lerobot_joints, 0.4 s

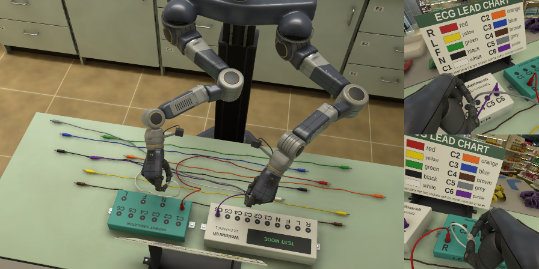R joints -44 80 91 89 -35 -68 -36, 626 -142 128, 17 39 -90, 98 -20 9, 1, tips 17 35 107, 18 57 108, 6 45 63, -10 43 55, -22 42 51. L joints 43 81 -86 79 79 -47 42, 627 127 139, -2 -44 -90, -100 5 -1, 1, tips 17 -35 106, 18 -57 108, 7 -46 62, -10 -44 55, -22 -42 50. Torso joints 581. Base. Camera 1362 103 1427, -60 -10 -80, -18 98 1
{"right_j1.pos": -44.3, "right_j2.pos": 79.8, "right_j3.pos": 90.5, "right_j4.pos": 89.4, "right_j5.pos": -35.2, "right_j6.pos": -68.0, "right_j7.pos": -35.8, "right_grip.pos": 1, "right_thumb_x.pos": 17.4, "right_thumb_y.pos": 34.9, "right_thumb_z.pos": 106.6, "right_index_x.pos": 18.3, "right_index_y.pos": 57.3, "right_index_z.pos": 108.3, "right_middle_x.pos": 6.5, "right_middle_y.pos": 45.3, "right_middle_z.pos": 62.9, "right_ring_x.pos": -10.1, "right_ring_y.pos": 43.4, "right_ring_z.pos": 55.4, "right_little_x.pos": -22.5, "right_little_y.pos": 42.2, "right_little_z.pos": 50.8, "left_j1.pos": 43.3, "left_j2.pos": 81.4, "left_j3.pos": -86.4, "left_j4.pos": 79.4, "left_j5.pos": 78.5, "left_j6.pos": -47.0, "left_j7.pos": 42.3, "left_grip.pos": 2, "left_thumb_x.pos": 17.3, "left_thumb_y.pos": -34.9, "left_thumb_z.pos": 106.4, "left_index_x.pos": 18.3, "left_index_y.pos": -57.1, "left_index_z.pos": 108.3, "left_middle_x.pos": 6.8, "left_middle_y.pos": -45.6, "left_middle_z.pos": 62.0, "left_ring_x.pos": -10.2, "left_ring_y.pos": -43.6, "left_ring_z.pos": 55.1, "left_little_x.pos": -22.2, "left_little_y.pos": -42.3, "left_little_z.pos": 50.5, "t1.pos": 581.5, "forward.pos": 0.0, "left.pos": 0.0, "turn_left.pos": 0.0}

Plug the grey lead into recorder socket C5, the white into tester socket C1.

{"right_j1.pos": -34.4, "right_j2.pos": 79.7, "right_j3.pos": 98.9, "right_j4.pos": 75.1, "right_j5.pos": -23.6, "right_j6.pos": -65.7, "right_j7.pos": -34.0, "right_grip.pos": 0, "right_thumb_x.pos": 20.1, "right_thumb_y.pos": 52.8, "right_thumb_z.pos": 95.3, "right_index_x.pos": 21.6, "right_index_y.pos": 41.3, "right_index_z.pos": 97.7, "right_middle_x.pos": 6.5, "right_middle_y.pos": 45.3, "right_middle_z.pos": 63.0, "right_ring_x.pos": -10.4, "right_ring_y.pos": 42.6, "right_ring_z.pos": 55.6, "right_little_x.pos": -22.1, "right_little_y.pos": 42.2, "right_little_z.pos": 51.0, "left_j1.pos": 40.6, "left_j2.pos": 71.6, "left_j3.pos": -79.7, "left_j4.pos": 67.5, "left_j5.pos": 91.7, "left_j6.pos": -42.7, "left_j7.pos": 24.8, "left_grip.pos": 0, "left_thumb_x.pos": 18.4, "left_thumb_y.pos": -44.5, "left_thumb_z.pos": 101.4, "left_index_x.pos": 19.6, "left_index_y.pos": -48.3, "left_index_z.pos": 102.5, "left_middle_x.pos": 6.8, "left_middle_y.pos": -45.7, "left_middle_z.pos": 61.9, "left_ring_x.pos": -10.3, "left_ring_y.pos": -43.8, "left_ring_z.pos": 54.6, "left_little_x.pos": -21.8, "left_little_y.pos": -42.3, "left_little_z.pos": 50.7, "t1.pos": 579.8, "forward.pos": -0.2, "left.pos": -0.1, "turn_left.pos": 0.0}
